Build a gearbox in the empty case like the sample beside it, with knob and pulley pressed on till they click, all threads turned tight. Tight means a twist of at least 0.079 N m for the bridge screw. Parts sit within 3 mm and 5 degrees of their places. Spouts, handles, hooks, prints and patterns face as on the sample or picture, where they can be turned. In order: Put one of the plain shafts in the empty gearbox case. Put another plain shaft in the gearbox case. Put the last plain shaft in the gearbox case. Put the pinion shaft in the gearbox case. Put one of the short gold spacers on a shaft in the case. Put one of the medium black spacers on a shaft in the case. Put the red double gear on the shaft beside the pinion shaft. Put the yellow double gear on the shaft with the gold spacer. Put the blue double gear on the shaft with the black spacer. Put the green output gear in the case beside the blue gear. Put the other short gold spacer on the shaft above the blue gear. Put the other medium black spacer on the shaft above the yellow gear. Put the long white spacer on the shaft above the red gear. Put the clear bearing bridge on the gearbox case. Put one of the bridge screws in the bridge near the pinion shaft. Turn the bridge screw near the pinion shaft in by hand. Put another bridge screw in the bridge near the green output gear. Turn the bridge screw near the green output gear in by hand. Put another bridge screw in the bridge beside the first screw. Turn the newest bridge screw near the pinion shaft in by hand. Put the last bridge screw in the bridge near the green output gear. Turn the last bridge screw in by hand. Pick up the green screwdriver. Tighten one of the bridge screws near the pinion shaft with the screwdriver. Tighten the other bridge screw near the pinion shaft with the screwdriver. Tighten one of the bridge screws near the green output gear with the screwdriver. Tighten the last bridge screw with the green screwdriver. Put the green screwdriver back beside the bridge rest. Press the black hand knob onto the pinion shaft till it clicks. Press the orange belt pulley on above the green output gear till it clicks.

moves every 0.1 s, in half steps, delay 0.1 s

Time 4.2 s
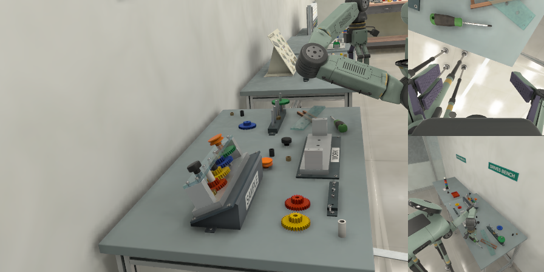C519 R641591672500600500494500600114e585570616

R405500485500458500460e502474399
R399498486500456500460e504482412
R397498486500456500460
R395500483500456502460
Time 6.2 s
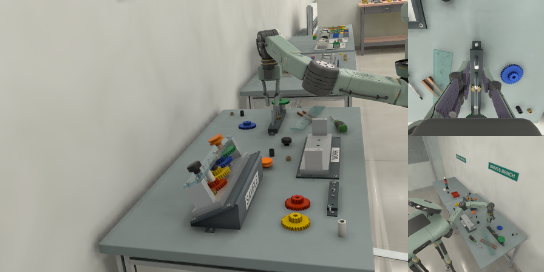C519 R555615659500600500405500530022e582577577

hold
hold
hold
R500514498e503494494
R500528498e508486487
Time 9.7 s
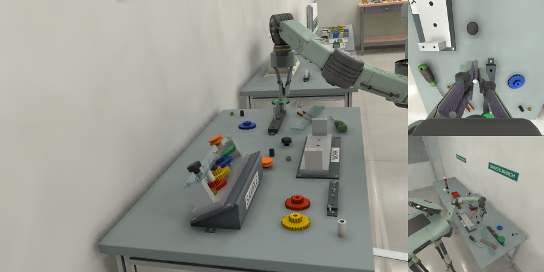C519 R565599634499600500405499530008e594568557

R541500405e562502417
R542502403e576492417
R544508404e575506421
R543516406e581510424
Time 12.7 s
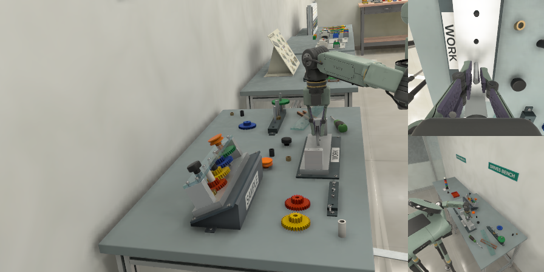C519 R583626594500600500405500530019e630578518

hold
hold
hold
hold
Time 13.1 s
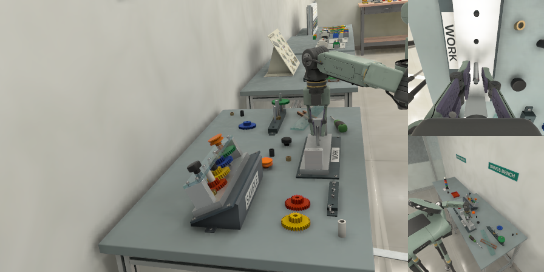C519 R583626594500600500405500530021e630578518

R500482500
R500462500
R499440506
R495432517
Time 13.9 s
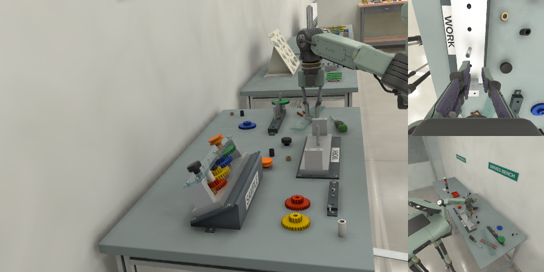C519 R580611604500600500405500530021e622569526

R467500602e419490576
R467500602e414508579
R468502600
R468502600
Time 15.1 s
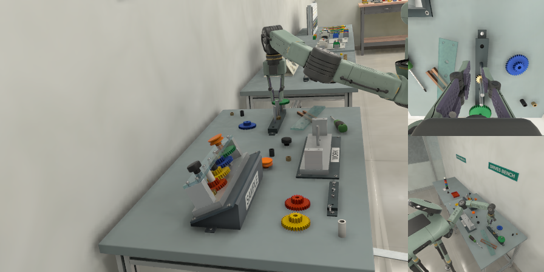C519 R560612667501600499405501530021e585568583

R494518511
hold
hold
hold
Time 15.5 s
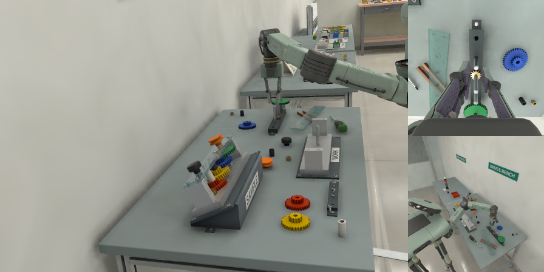C519 R559615672500600500405500530021e583570586

hold
R500514500
R500528500
R498536500
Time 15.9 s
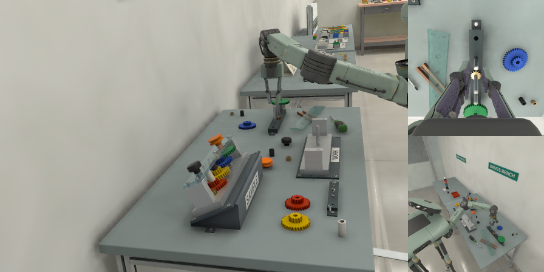C519 R559616672500600500405500530021e583570586

R500538500
R500536500
R500530500
R500516500
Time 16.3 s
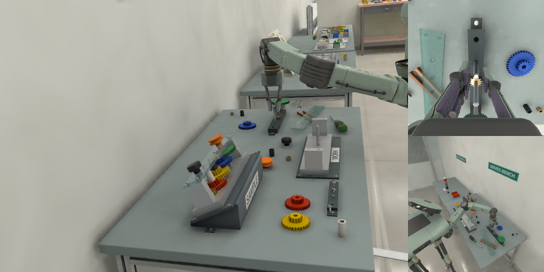C519 R558624672500600500405500530021e582574585

hold
hold
R500500500500500500479
hold
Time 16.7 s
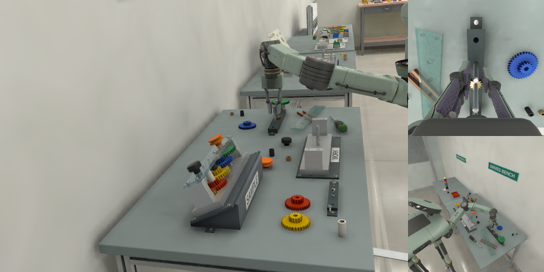C519 R558626672500600500405500530021e582575585

hold
hold
hold
hold
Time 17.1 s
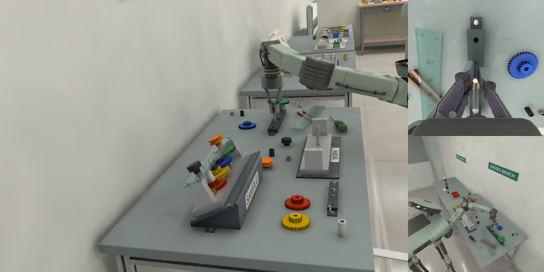C519 R558626672500600500405500530008e582575585

hold
hold
R500480500
R500458498
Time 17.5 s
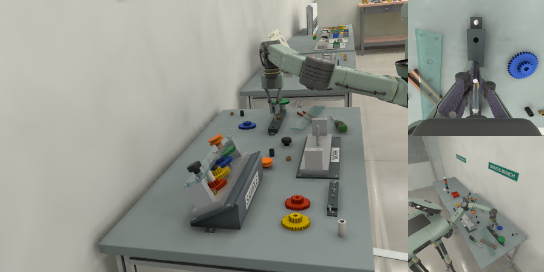C519 R558626672500600500405500530007e582575585

R503436494
R504424488
R505418479
R507420469
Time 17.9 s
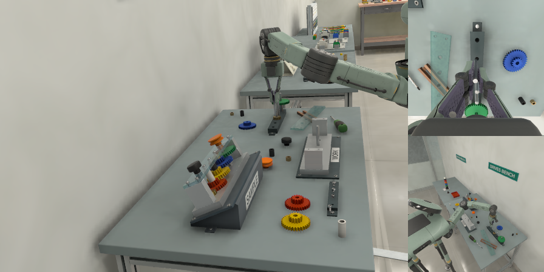C519 R559611670500600500405500530007e584569585

R510432451
R515450433
R520468414
R524480403
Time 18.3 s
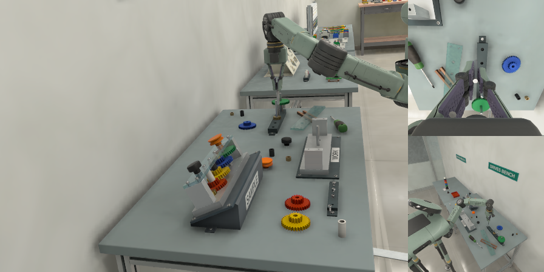C519 R562598658499600500405499530007e588563577

R522490398
R523498396
R525500395
R525500393
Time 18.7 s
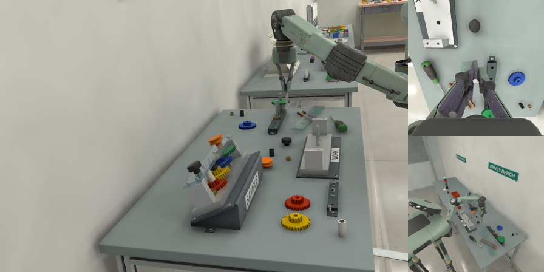C519 R567596636499600500405499530007e596563557

R525502395
R525502397
R525502395e569512422
R523504396e582498428
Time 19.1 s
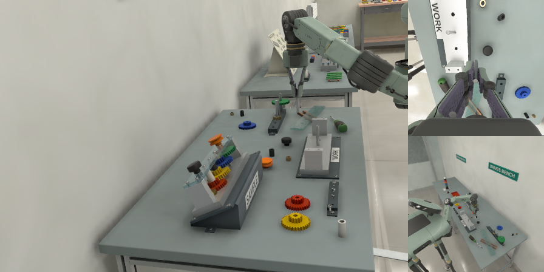C519 R572596613499600501405499530007e607568539

R523512396e592494434
R523522406e586502443
R519540422e568520452
R514554437e559522461
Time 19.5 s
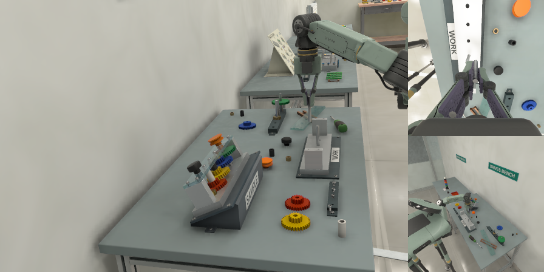C519 R577600591499600500405499530007e626569524

R509568455e553516470
R507572471e536520477
R504562485e517526484
R501546492e508522489
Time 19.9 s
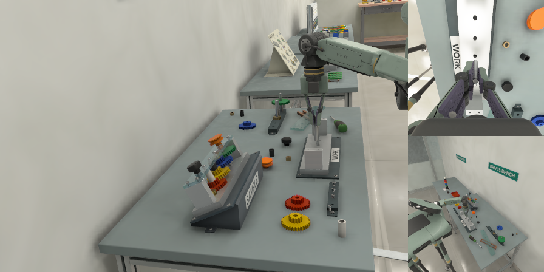C519 R579615583500600500405500530007e637573517

R500522498
hold
R500500500
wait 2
R500506500
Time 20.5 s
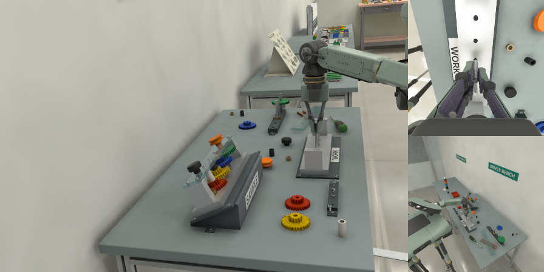C519 R579619582500600500405500530007e637576515

R500514498
R500516498
R500512498
R500512500
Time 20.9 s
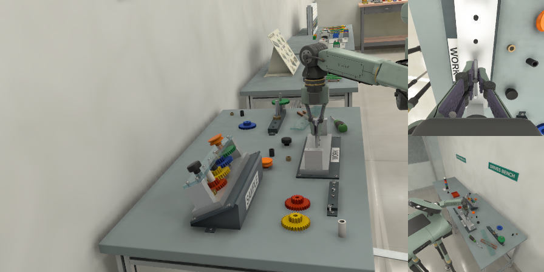C519 R579621582500600500405500530007e638578515

R500514500
R500516500
R500514500
R500508500
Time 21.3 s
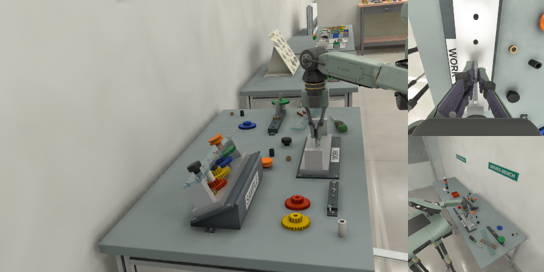C519 R579624582500600500405500530007e638579514

R500502500
hold
hold
R500500500500500500513
hold
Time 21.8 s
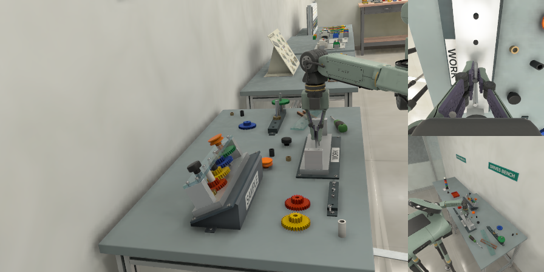C519 R579626582500600500405500530007e638580514

hold
hold
hold
hold
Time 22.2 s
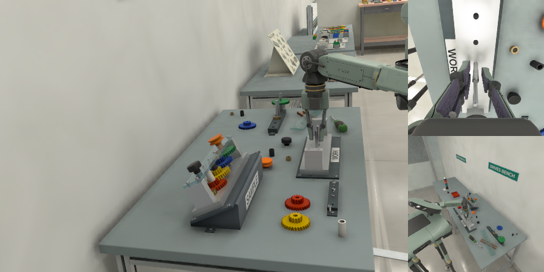C519 R579626582500600500405500530021e638580514

hold
hold
hold
R500482500500500500503
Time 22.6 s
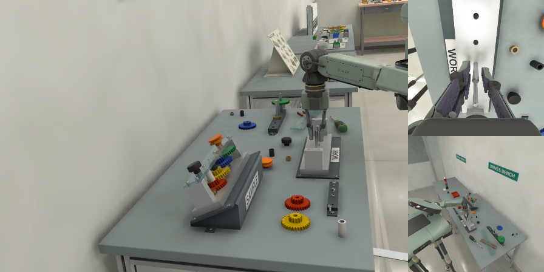C519 R579626582500600500405500530021e638580514

R500462500500500500503
R499442506
R497434518
R494448550
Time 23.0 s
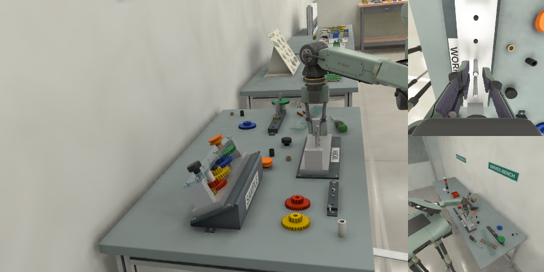C519 R579618582500600500405500530024e637576515

R491476580
R488492599
R488498603
R488500601
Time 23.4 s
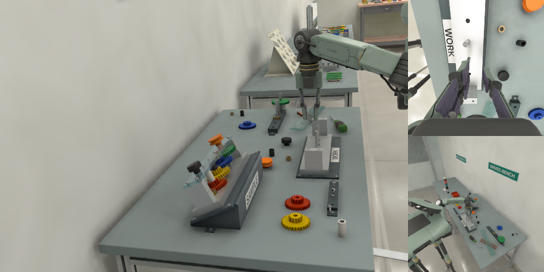C519 R577611597500600500405500530024e626568524

R488502601e419498562
R487500605e416504568
R487502605e425498575
R490500604e427510577
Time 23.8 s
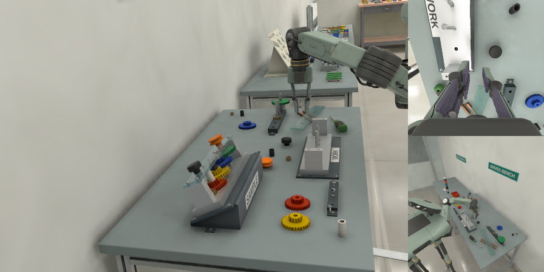C519 R575611620500600499405500530024e609565538

R490500602e432512582
R488500603
R488500603
R487500605
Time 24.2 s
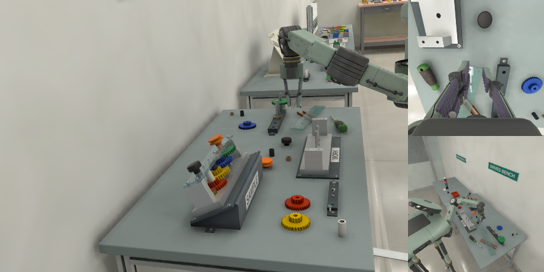C519 R572611642500600499405501530024e595566556

R485500605e459510595
R488500601e458526597
R488502601
R488502603
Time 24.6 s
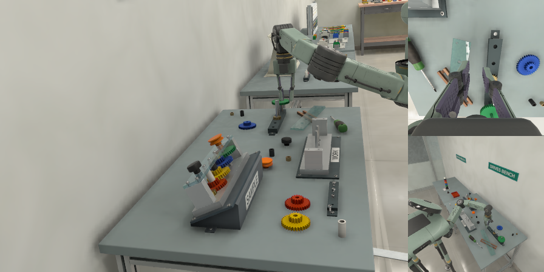C519 R570611665501600500405501530024e586567578

R488500603
R487502597
R488506587
R493516560
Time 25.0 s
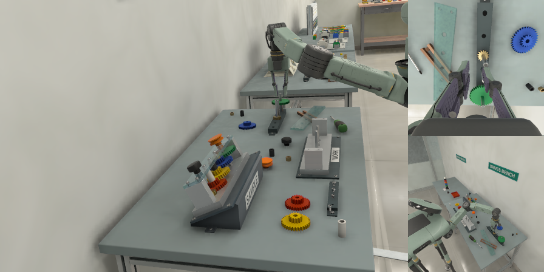C519 R567611687501600499405501530024e584568600

R495522532
R494516511
R498506502
hold
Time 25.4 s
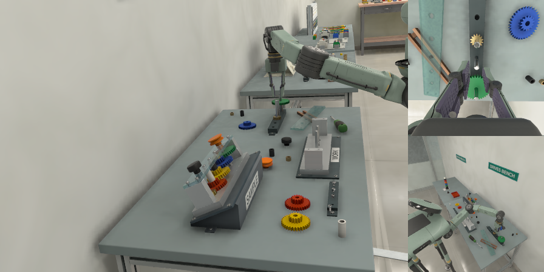C519 R566615696500600500405500530024e584570609

hold
R498514500
R498528500
R500538498
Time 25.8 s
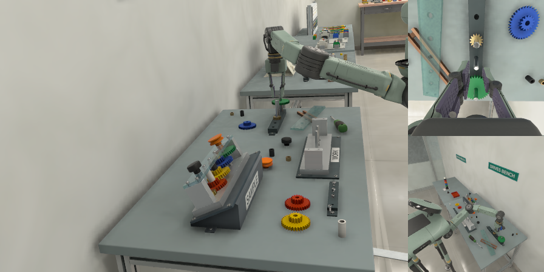C519 R566616696500600500405500530024e583571608

R500538500
R500534500
R500528500
R500516500
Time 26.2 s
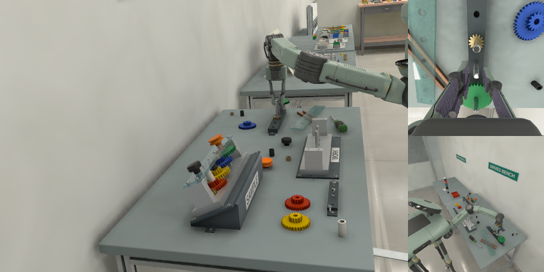C519 R566624695500600500405500530024e582574607

R500506500
hold
hold
R500500500500502500476
hold
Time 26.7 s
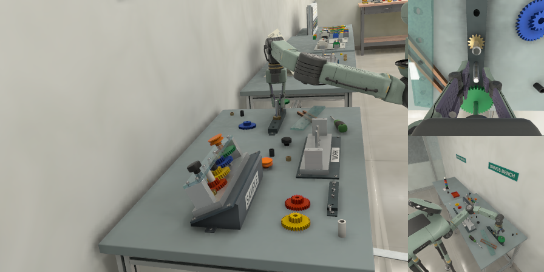C519 R566626695500600500405500530024e581575607

R500500500500500500500
hold
hold
hold
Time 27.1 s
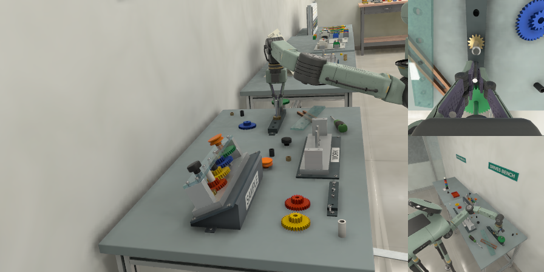C519 R566626695500600500405500531008e581575607

hold
hold
hold
hold
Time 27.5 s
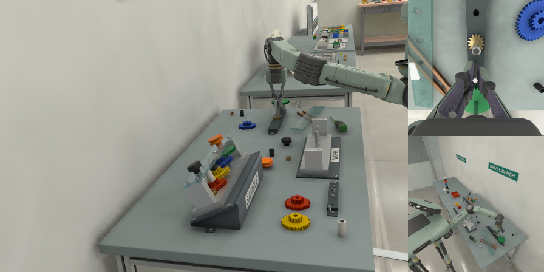C519 R566626695500600500405500531007e581575607

R500480500
R500458500
R500436500
R500420498
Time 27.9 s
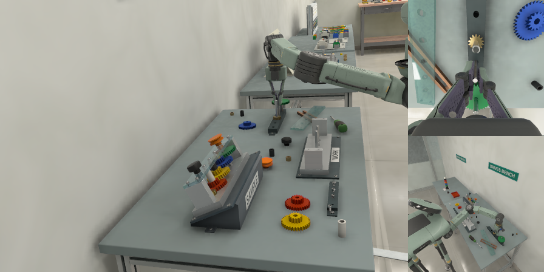C519 R566622695500600500405500531007e582573607

R502416488
R502418474
R502432452
R505446432
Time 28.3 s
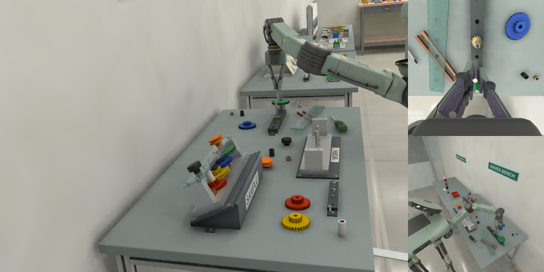C519 R566604693500600500405500531007e585565607

R507468416
R508484400
R507496392
R507500392
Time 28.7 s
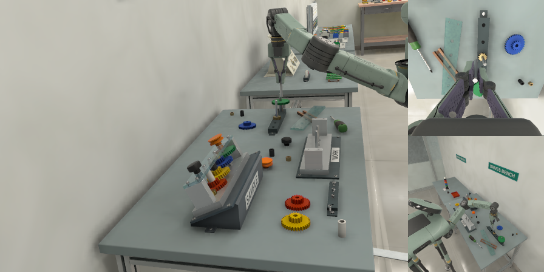C519 R568596675499600501405499531007e587561590

R507500392
R509500390
R509502392
R507502394
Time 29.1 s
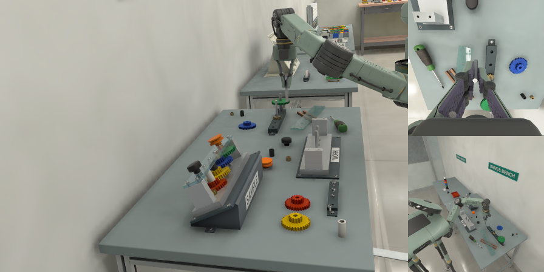C519 R569596651499600501405499531007e591563568

R507502392
R507500390
R507500394
R507500392e566504419
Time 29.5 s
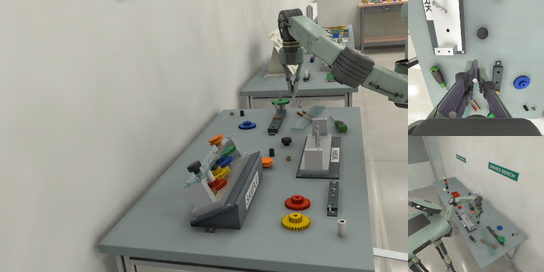C519 R571596628499600501405499531007e600567548

R507502390e575498423
R509500392e580498430
R509502394e581500438
R507504394e576506445
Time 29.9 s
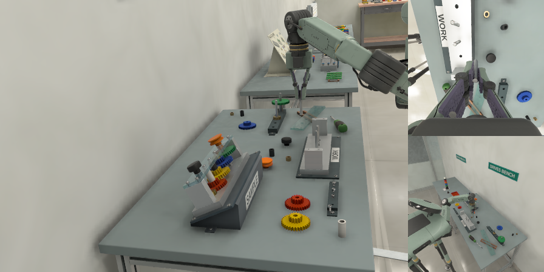C519 R573596605499600500405499531007e615568531

R507510394e583500450
R507522404e578506458
R507538418e572506465
R504554436e557512473
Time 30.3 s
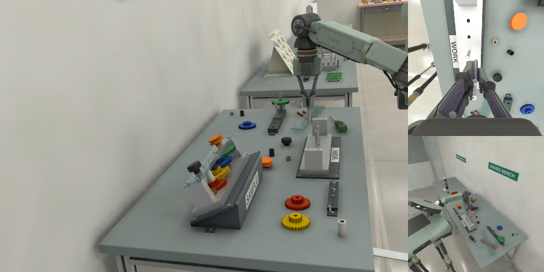C519 R575599582500600500405499531007e633569520

R503568454e538526476
R503574470
R501562482
R501542494
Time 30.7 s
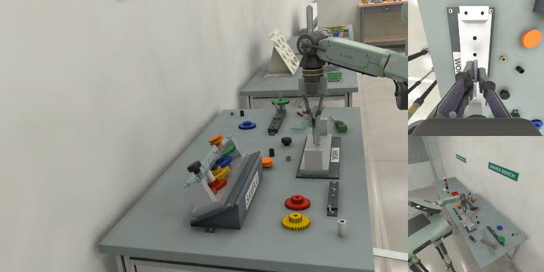C519 R575613571500600500405500531007e642575514

R500522498
hold
hold
hold
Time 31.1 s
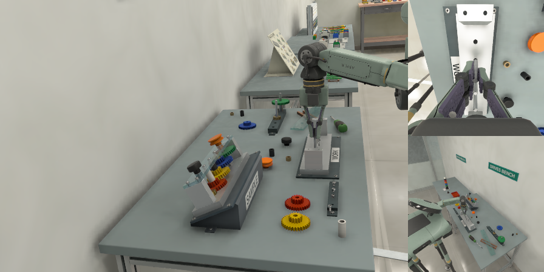C519 R575619570500600500405500531007e643578513

hold
R500508500
R502514500
R502516500
R500514500
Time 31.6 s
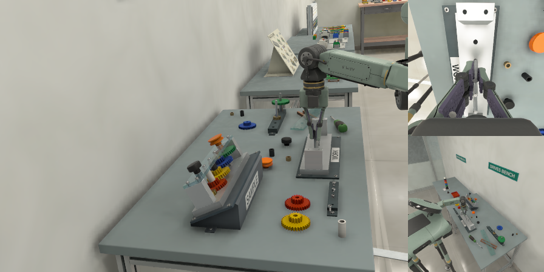C519 R576621570500600500405500531007e643579513

R500512500
R500514500
R500514500
R500514500
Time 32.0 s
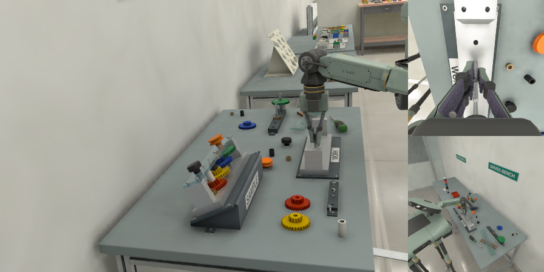C519 R576624570500600500405500531007e643581512

hold
hold
R500500500
hold
R500500500500500498513
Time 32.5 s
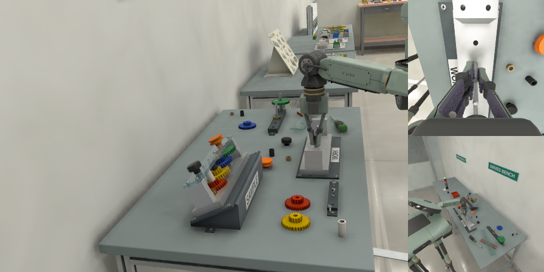C519 R576625570500600500405500531007e643581512

hold
R500500500500500500500
hold
hold
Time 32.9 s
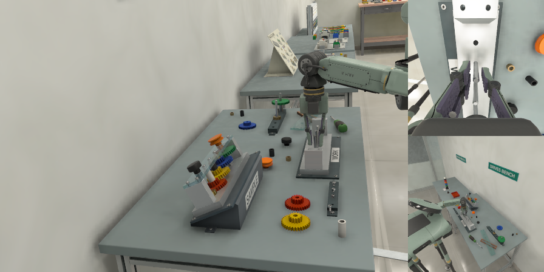C519 R576625570500600500405500531020e643581512

hold
R500482500
R500462500
R499440506500500500503
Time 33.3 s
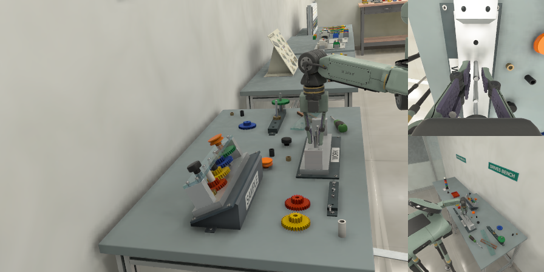C519 R576623570500600500405500531020e643581512

R499430516
R495444544
R490468573
R487486593
